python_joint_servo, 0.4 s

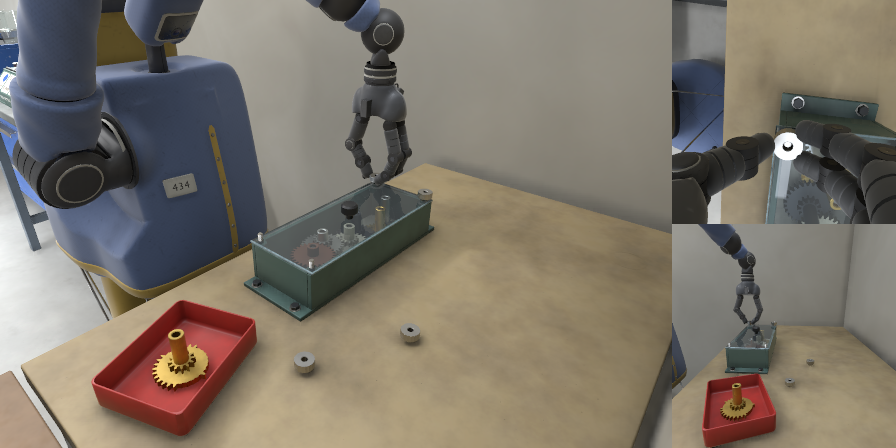R joints 162 -4 -123 115 -21 49 -143, 475 207 924, 0 0 -100, 100 6 0, 17, tips 0 -20 176, 15 19 178, -15 20 178. Torso joints 353. Base. Camera 1000 -501 1283, -58 65 -48, 74 67 0
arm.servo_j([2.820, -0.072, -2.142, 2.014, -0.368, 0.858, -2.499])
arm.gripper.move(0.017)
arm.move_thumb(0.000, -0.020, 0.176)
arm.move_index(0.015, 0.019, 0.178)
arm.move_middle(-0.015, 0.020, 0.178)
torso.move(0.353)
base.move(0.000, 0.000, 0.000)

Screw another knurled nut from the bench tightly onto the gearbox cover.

arm.servo_j([2.737, -0.034, -2.052, 2.001, -0.538, 0.848, -1.741])
arm.gripper.move(0.000)
arm.move_thumb(0.000, 0.004, 0.165)
arm.move_index(0.015, 0.001, 0.171)
arm.move_middle(-0.015, 0.001, 0.170)
